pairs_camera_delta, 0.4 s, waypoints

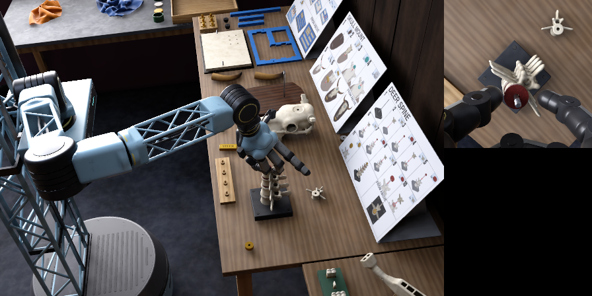R 131 50 1429, 32 58 75, 72 37 -59, 39, tips 0 -30 176, 30 125 157, 0 33 178, -30 -25 119. Base. Camera 2041, -8 -74 -67

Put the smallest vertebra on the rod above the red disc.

position x=+26 y=-30 z=-18 rotation rx=+0.4 ry=-3.6 rz=-3.4 grip=-1 thumb thumb_x=+0 thumb_y=+0 thumb_z=+0 index index_x=+0 index_y=+2 index_z=-3 middle middle_x=+0 middle_y=+0 middle_z=+0 ring ring_x=+0 ring_y=+0 ring_z=+1
